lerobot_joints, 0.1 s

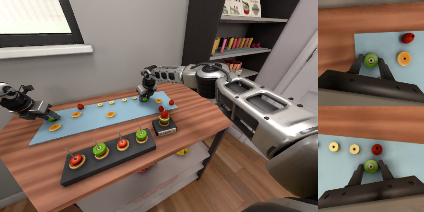R joints 93 15 -110 43 -76 55 6, 689 -146 26, 40 14 -91, 35 -94 1, 45. L joints 93 32 -112 39 -66 55 -13, 682 334 26, 41 -12 -91, -28 -96 0, 45. Torso joints 319. Base. Camera 122 -31 387, 75 -28 -59, -35 -94 0
{"right_j1.pos": 93.3, "right_j2.pos": 14.9, "right_j3.pos": -110.4, "right_j4.pos": 42.5, "right_j5.pos": -76.3, "right_j6.pos": 54.6, "right_j7.pos": 6.3, "right_grip.pos": 41, "left_j1.pos": 93.3, "left_j2.pos": 32.0, "left_j3.pos": -111.8, "left_j4.pos": 39.0, "left_j5.pos": -66.5, "left_j6.pos": 55.4, "left_j7.pos": -13.4, "left_grip.pos": 41, "t1.pos": 318.9, "forward.pos": 0.0, "left.pos": 0.0, "turn_left.pos": 0.0}

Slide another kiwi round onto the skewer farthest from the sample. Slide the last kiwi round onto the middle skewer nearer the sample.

{"right_j1.pos": 93.3, "right_j2.pos": 14.8, "right_j3.pos": -110.5, "right_j4.pos": 42.6, "right_j5.pos": -76.4, "right_j6.pos": 54.6, "right_j7.pos": 6.8, "right_grip.pos": 31, "left_j1.pos": 93.3, "left_j2.pos": 32.0, "left_j3.pos": -111.8, "left_j4.pos": 39.0, "left_j5.pos": -66.5, "left_j6.pos": 55.4, "left_j7.pos": -13.4, "left_grip.pos": 32, "t1.pos": 318.9, "forward.pos": 0.0, "left.pos": 0.0, "turn_left.pos": 0.0}
